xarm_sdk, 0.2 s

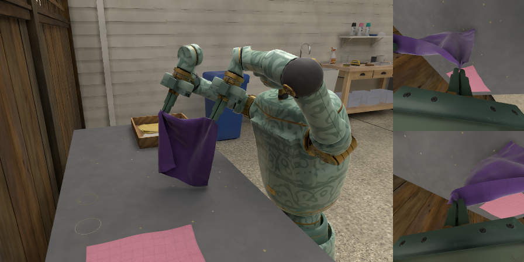R 565 -121 299, 45 0 -89, -59 75 -30, 2. L 433 23 297, 46 -1 -89, -59 75 -31, 2. Base. Camera 781 855 563, -30 -89 -33, -95 32 0
right.set_servo_cartesian([565.5, -121.4, 299.0, -161.5, 19.6, -135.1])
right.set_gripper_position(19)
left.set_servo_cartesian([433.5, 22.7, 297.0, -160.9, 20.0, -135.3])
left.set_gripper_position(15)
base.move(0.0, 0.0, 0.0)

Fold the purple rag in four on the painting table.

right.set_servo_cartesian([556.2, -122.8, 300.4, -160.8, 18.9, -132.3])
right.set_gripper_position(25)
left.set_servo_cartesian([416.5, 16.1, 298.5, -160.6, 18.9, -132.7])
left.set_gripper_position(22)
